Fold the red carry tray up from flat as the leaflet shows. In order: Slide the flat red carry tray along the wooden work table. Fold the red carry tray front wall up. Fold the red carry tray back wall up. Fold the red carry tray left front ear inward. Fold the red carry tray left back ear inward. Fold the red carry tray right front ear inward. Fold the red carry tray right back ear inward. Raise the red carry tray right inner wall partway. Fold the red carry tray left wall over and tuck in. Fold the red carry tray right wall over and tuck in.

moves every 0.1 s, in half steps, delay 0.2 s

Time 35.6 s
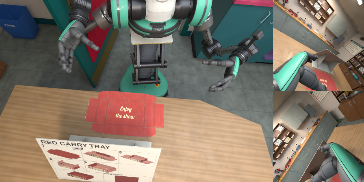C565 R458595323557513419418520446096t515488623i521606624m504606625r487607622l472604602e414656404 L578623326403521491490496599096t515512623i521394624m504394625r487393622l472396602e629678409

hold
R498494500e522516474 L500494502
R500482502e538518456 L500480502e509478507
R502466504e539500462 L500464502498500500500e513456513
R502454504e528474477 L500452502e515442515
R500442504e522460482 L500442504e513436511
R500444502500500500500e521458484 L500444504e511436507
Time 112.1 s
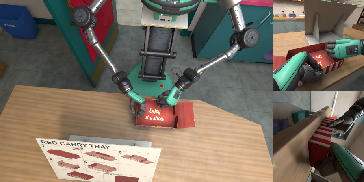C565 R506684299495552415600500494001t515538622i521554623m502554626r487554622l472552609e440624402 L535683319438578509517502598000t515461624i521450626m503449625r487453621l473451610e640631384

R498522498i499490496m503487493
R500502498500500500500 L500502498500500500500
R498500498502502500500
R500500496
hold
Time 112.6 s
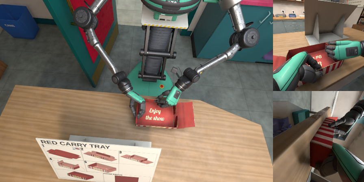C565 R506685299495550413600501495001t513538622i520554624m501554626r487554622l472552609e440626402 L535683319438578509517502598000t515461624i521449626m503449625r487453621l473451610e640631384

Rt507529486m504486492 L498502500
hold
hold
R502498496510500497500
R506494496522500497500
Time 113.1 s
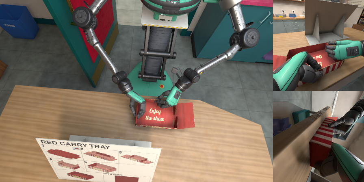C565 R506685299494551414600501494001t514538622i520554624m501553625r487553622l472552609e440626402 L535683319438578509517502599000t515461624i521450626m503449625r487453621l473451610e640630384

R510492495530500496500
R512492495532500496500
R506490494528500496500i500492496r501495498
R500490496
R502492498504502498500
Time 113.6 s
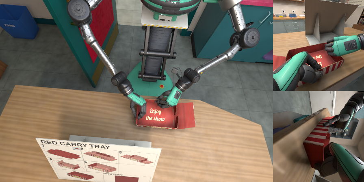C565 R506684298495567426600500494001t514536623i520552623m501552625r488552620l472552609e442609391 L536683319439578509517502599000t515461624i521450626m503449625r487453621l473451610e640630384

R504500502490502499500 Lt500468483i497526486r503508496
R502502504480502499500
R494508506472502500500t506532484i499493498r500496498
R492508505468502500500 Li497525487m501507496r501506497
R490510503474502502500
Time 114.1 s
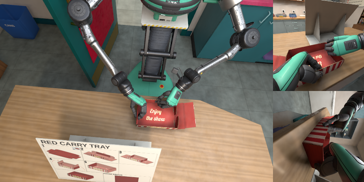C565 R507684298495563423600499493001t514536623i521552623m501552625r488552621l472552609e441610392 L536683319439579509517502599000t515461624i521450626m503449625r488453621l473451610e640630384

Rm504486492 Lm501505497
Rt507530485i500491496m504485490r502494497
R498502498498502498500
hold
Rt506529486m501486492
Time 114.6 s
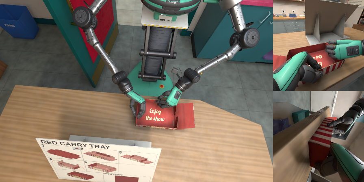C565 R506684299494552415600500493001t515538623i521553624m503553625r487554621l472552609e440625402 L535683319439578509517502599000t515461624i521450626m504450624r487453621l473451610e640630384

hold
R498508498498500500500
R496512498496500500500
R496516500
R496520498m502485491
R498524498
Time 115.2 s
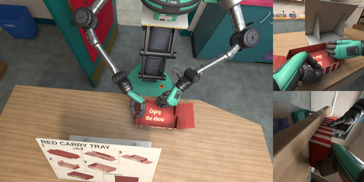C565 R506685298495550414600500493001t515538623i521553624m503553625r488554621l472552609e441627403 L535683319439578509517502599000t515461624i521450626m504450624r487453621l473451610e640630384

R496528498
R500502496500500500500t509529486i499492497m504483490 L500502496
R498500498t507529485i499487493m504490495r500496499 L500502496t501468484r502508496
hold
hold
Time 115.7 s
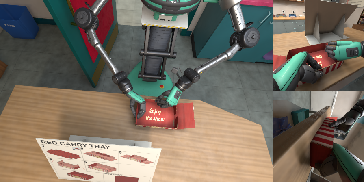C565 R506685299495549413600500494001t513538622i521554624m502553625r488554621l472552609e441628403 L535683319438578509517503598000t515461624i521450626m504450624r487453622l473451610e640630384

Rt505528486i500486494m501488494r501494498
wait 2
Lt501469485i497523488m500504497r501507496
R498504498502502500500 Lt500484494i499512495m500502499r501503498
Lt500501500i499500500m501500500r501500500
Rr501493497 Li499499500m500499500r500499500l500499500
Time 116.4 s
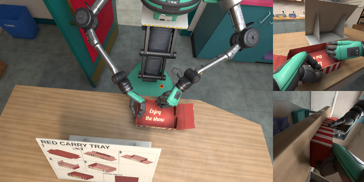C565 R506685298495549413600500494001t514538622i521554624m505554626r487554622l472552609e441627404 L536683318438578509517503598000t515461624i521450626m504450624r487453621l473451610e640630384

Lt499501500i499499500m500498500r500498500l500498500
Lt499501500i500496501m500497500r500498500l500497500
Lt500503500i500495501m500496500r500497500l500496500
Lt500509500i500486499m500491501r500487500l500488500
Lt500511500i500480497m500487501r500483500l499483500
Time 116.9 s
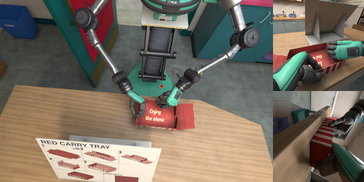C565 R506685298494549413600500493001t514538622i521554624m505554626r487554622l472552609e441627404 L536683318438578509517503598000t515464625i521449626m504448624r488451622l473450610e640630384

R500504500 Lt500507500i500485498m500489501l500489500
Li500494500l501493500
Li500501501l500496500
hold
hold
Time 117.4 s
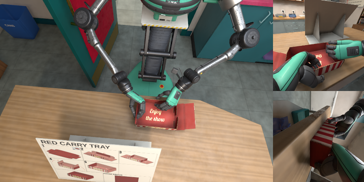C565 R506685298494549413600500493001t514538622i521554624m505554626r488553622l472552609e441628404 L535683319439578509517502598027t515474625i521430625m504434625r488433622l473434610e640630384

hold
L500492500
L500480500
L508456497496502496500
L520428495488506493500
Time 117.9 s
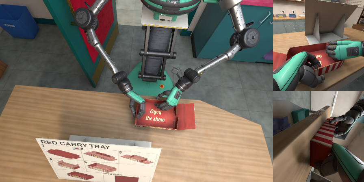C565 R506685298494549413600500493001t514538622i521554624m505554626r488553622l472552609e441628404 L535682319439578509517503598026t515474625i521432625m504433625r488433622l472430610e640630384

L542424491475514488500
L563442488463520480500
L577460487454524475500
L581464485452526473500
Ri499486494m499487493r501493497 L583472483452528473500e550448529
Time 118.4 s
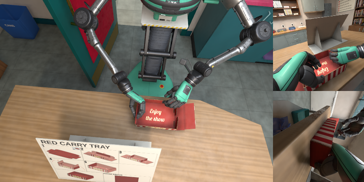C565 R506685298494549413600500493001t514538622i521554624m505554626r488553622l472552609e441627404 L546668316448585497528520594026t515474625i521432625m504433625r488433622l472430610e648622385

L585488478452528473500e544450529
Rm501490495 L588500474452526475500
Rm503495498 L592508472452526475500
L594510470452526475500
Rm501491495 L592510468452526473500
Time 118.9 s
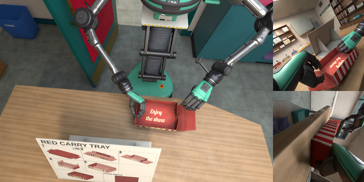C565 R506685298494550413600500493000t514538622i522555624m502553625r488551621l472552609e441627404 L568663310464588469556546569026t515474625i521432625m504433625r488433622l472430610e660611392

L582522469452526473500
L564542466452526473500
L548560465452526475500
L538568461452526475500
Rt503528487m502492496 L520570463463520480500
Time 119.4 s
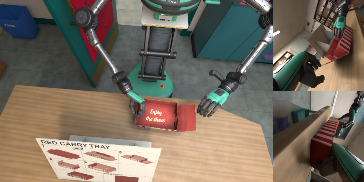C565 R506685298494550413600500493001t514538622i522555624m502553626r488552621l472552609e441627404 L589669300473576441580552530026t515474625i521432625m504433625r488432622l472430610e664607397

L492566466479510487500
L478548477
Rm501491495 L485522489498500498500
hold
L500500500
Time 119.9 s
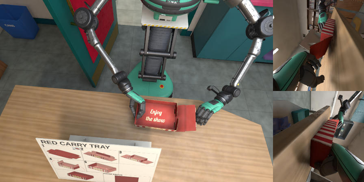C565 R506685298494550413600500493001t514538623i522555624m503553626r488552621l472552609e441627404 L590684292473564428588547509026t515474625i521432625m504433625r488432622l472430610e655619391

hold
R502506500500500502500 L500498496502500502500
R502506500501500508500 L501496488502500504500
R504506500503500512500 L501496482502500504500
R504508500503500514500 L501498480502502504500
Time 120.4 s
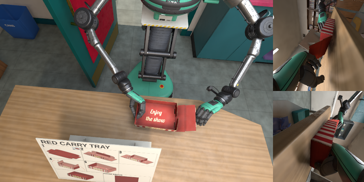C565 R506685298494549413600501493001t514538623i522555624m503553626r488552621l472552609e441628404 L590684291472564428588547509026t515474625i521432625m504433625r488432622l472430610e655620391

R504508500503500510500e508514501 L501496486502502504500
Re506512504 L501498492502500502500
R500508500
hold
hold
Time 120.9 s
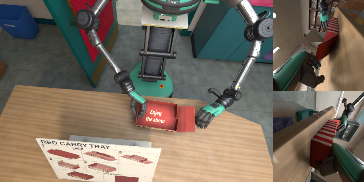C565 R507685298490550414599508493001t514538623i522554624m503553625r488552621l472552609e442629404 L590683288470565430586549509026t515474625i521432625m504433625r488432622l472430610e653620388

hold
hold
L498502498
hold
Rt503528486r501493497
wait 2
L470488504
L441476510498502498500
L423460511498504496500
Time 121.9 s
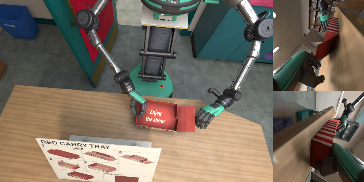C565 R507685298490550414599508493001t514538623i522554624m503553625r488551622l472552609e442629404 L590684288470565430586549509026t515474625i521432625m504433625r488432622l472430610e652620388

L424450509498506494500
L422450507498506494500
L418464509498506494500
L426482507497506492500
L442496504497506492500i501500500
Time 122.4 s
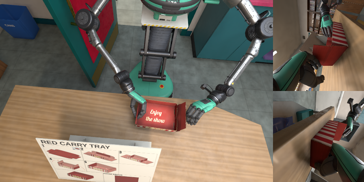C565 R507685298490550414599508493001t514538623i522554624m503553625r488551621l472552609e442629404 L572674291470564429588546505026t515474625i521432625m504433625r488432622l472430610e652617386

L456512503498506494500
L466522502498506494500i501498501
L478528501498506494500
L488528501497508492500i500497501
L494532498497506492500i500497501
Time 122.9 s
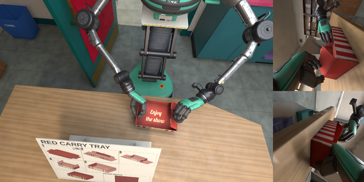C565 R507685298490550414599508493001t514538623i522554624m503553625r488551622l472552609e442629404 L558673292471564429591541500025t515474625i521435625m504433625r488432622l472430610e647618381

L492530499495504490500
L494528498497504484500
L496522498497504478500
L494518496498506474500t501499500
L494518498498506472500t501498500
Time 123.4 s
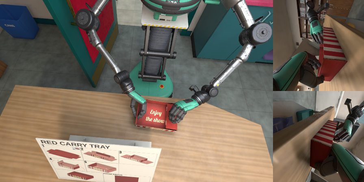C565 R507685298490550414599508493001t514538623i522554624m503553625r488551622l472552609e442629404 L556681292473565429594533494028t514475625i521431626m504433625r488432622l472430610e643619379

L494516496500506470500i500501499
Rt502528486i498486493m501492496 L496514498502506472500t501497499
L496510496504506474500i500502499
L498506498505504480500t502496499
L500502498503502488500
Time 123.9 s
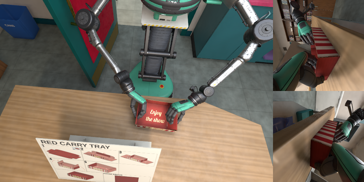C565 R507685298490550414599508493001t514538623i522554624m503553625r488551622l472552609e442629404 L555684292485568429599510488028t514476625i521431625m504433625r488432622l472430610e638608371

Li501500500r500501500l500501500
L500502498t501494499i500502500m500501500r500505500l500505500
Lt501491498i500504499m500503499
Lm500502499
hold
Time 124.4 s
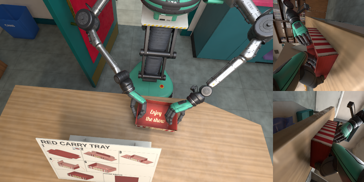C565 R507685298490550414599508493001t513538623i521554624m503553625r488551622l472552609e442629404 L556685292490571430599500487027t515474624i521432625m504433625r488434622l472432610e634601368

L496500500500500500500t501495499r500501500
L498500500t501492498i500504499m500501500
L500500500t502481495i500509498m500504499
L502502498t504469488i499516495m500507497
L502502498t504467487i499516495m500507498
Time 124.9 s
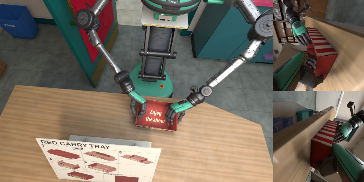C565 R507685298490550414599508493001t513538623i521554624m503553625r488551622l472552609e442629404 L556685292491571430599500487024t515473624i521433625m504436624r488438622l472435610e634601367

L500500500t504471487i499514495m500506498r500502500l500503500
Li500515495m500505499
L498500500t504472487i500517494m500506498r500503500l500504500
Lm500507498
Lr500502500
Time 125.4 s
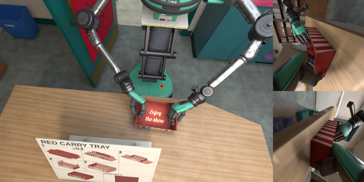C565 R506685298490550414599509493001t513538623i521554624m503553625r488551622l472552609e442629404 L557686292491571430599500487010t515464622i520438624m504441623r488440622l472437610e634601368

Lt504471487
hold
L498498500
L496496500498500500500
L494500502486500503500
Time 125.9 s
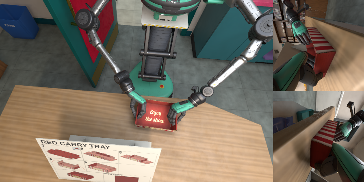C565 R506685298490550414599509493001t513538623i521554624m503553625r488551622l472552609e442629404 L557686292491571430599500487008t515464623i521439624m504443623r488442622l472440610e634601368

L494504504474502504500
L496508506466502504500
Rt502529486m501493497r501493496 L494508504466502504500t503473488i499510497m501508497r500503500l500503500
L496506502478500503500t503473487
Lm501508496
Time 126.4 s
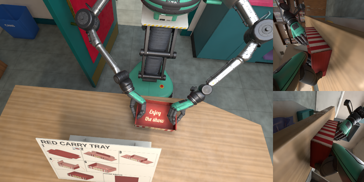C565 R506685298489550414599509493001t513537623i521553624m503553625r488551621l472552609e442629404 L557686292489560421599500487001t515461622i521445622m504444623r488442622l472440610e640613374

Rm502494497 Li500511496m500509495r500506498
hold
L496502498498500500500
Ri499487494m501492495 L496506498496500500500r501503499
L496512500
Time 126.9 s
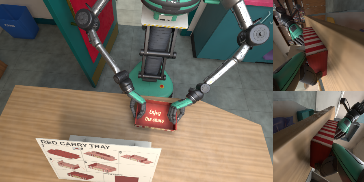C565 R506685298489550414599509493001t513537623i521554624m504553626r487551621l472552609e442629404 L557686292489552415599500487001t514461622i520446623m504445623r487445622l472443610e642621379

L496516500
L496520498
L496524498
R500502498500500500500 L498500498t507471486i500511495m501505498
hold
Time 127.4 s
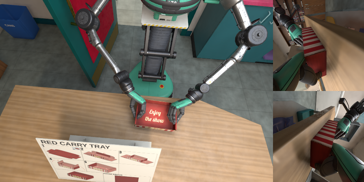C565 R506685298489550414599509493001t513537623i519554624m504553625r487551621l472552609e442629404 L557687292489550414599500487001t513461622i520446623m503445623r488444622l472443610e641624380

hold
hold
R502502500
Lt505472486i499513494m500507497r500504498
Rt501515494i501493497m500496498r501497498 L496502502t502485494i500506497m500504498r500502499
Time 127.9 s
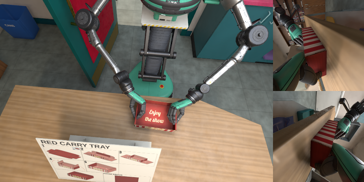C565 R506685298489550414599509493001t513538623i519554624m504553625r487551621l472552609e442629404 L557686292489551415599500487001t513460622i521445624m504444624r488444622l472443610e642623380

R502500500t499500500i500500501m500499500r500499500 L496500502t501500500i501500500m501500500r501500500
R502498500t500499500i500501500m500501500r500501500l500501500 L496498502t501501500i501499500m500499500r500499500l500499500
Rt500499500i499502500m500502500r500502500l500502500 Lt501501500i500498500m500498500r500498500l500498500
Rt500499499i499502499m500503499r500503500l500503500 L498498500498500500500t500501499i500497500m500497500r500497500l500497500
R500496500t500499499i500503500m500503500r500503500l500504500 L500496500t500501499i500497500m500497500r500497500l500496500
R500486502t501492500i500510501m500512500r500511500l500511500 L500486502t501509500i500490501m500491500r500492499l501491500
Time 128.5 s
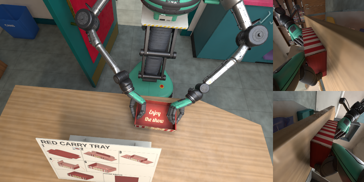C565 R506685298489550414599509493005t513534623i519555624m504554625r487552621l472553609e442629404 L557686292489551415599500487005t513464623i521444623m504443624r488443622l472442610e642623380

R500470504t502485501i501516501m500516500r500514500l500516500 L502470504t502518501i500484501m500486501r500486499l500487500
R501452510t502482501i501520501m500519500r500518500l499520500 L503452508t502521502i500481502m500482502r500482500l500482500
R501434518500502498500t501487501m500514500l500516500 L505436516500498502500t501513501i500488501m500487501r500486500l500487500
R498434524501506490500i501507500r500512500l501511499e475488524 L505436522503496510500l500492499
R494450524503514478500t500498500i501502500e480502533 L510450523507490520500
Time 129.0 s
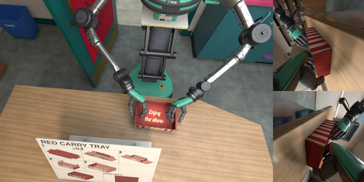C565 R506679299489550414599509493036t514520624i520572625m504571625r487568621l472571610e440628405 L557681293489550414599500487038t515480624i521427625m504428625r488428622l472426610e644619380

R489464523502518472500e491522543 L513464521510484525500
R489470523502520468500l500501500e499538552 L515468521510482527500l500499500
R487470523502520468500e506546558 L515468521510482529500
R487470523504520468500e514550559 L515468521510482529500
R485470523504520468500e520552559 L515468521510482529500
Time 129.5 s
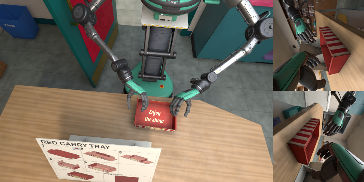C565 R505667305489553416598491482050t515514624i521579625m504579625r487580621l473582609e436630414 L560669298489553416599516497050t515486624i521421625m504421625r488420621l472418609e652618386

R485470523502522468500e526552558 L515468519510482527500
R488472525502522470500e534554560 L515470521510482527500
R488470525502520470500e544554559 L515468519508482530500
R489478519502516476500e541544545 L513474517506486524500
R493490511 L507488510503492512500
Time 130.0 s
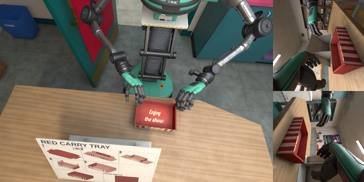C565 R503659311491558419587464465050t515514624i521579625m504579625r487580621l472582609e441642429 L563660304488558420590540515050t515486624i521421625m504421625r488420621l472418609e656625397

hold
hold
L498500498
hold
hold
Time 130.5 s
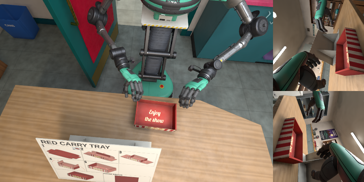C565 R501656314492560420580456459050t515514624i521579625m504579625r487580621l472582609e446648435 L565657306487559421584549522050t515486624i521421625m504421625r488420621l472418609e657629402

R502498500
R502498500
hold
hold
hold
